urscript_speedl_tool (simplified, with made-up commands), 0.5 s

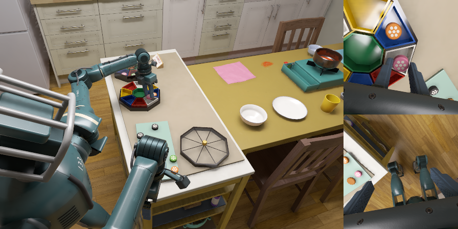R -20 684 367, 0 100 0, -18 0 -98, 110. L -72 861 1028, 15 98 -13, 72 -20 -66, 31. Base. Camera 937, 4 70 72, 100 -5 0

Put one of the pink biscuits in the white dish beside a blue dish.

right: speedl(in_tool([0.000, 0.000, 0.000, 0.00, 0.00, 0.00]), a=5)
right: rq_move(0)
left: speedl(in_tool([-0.001, -0.001, 0.019, 0.00, 0.00, 0.00]), a=5)
left: rq_move(185)
set_base([0.000, 0.000, 0.000])
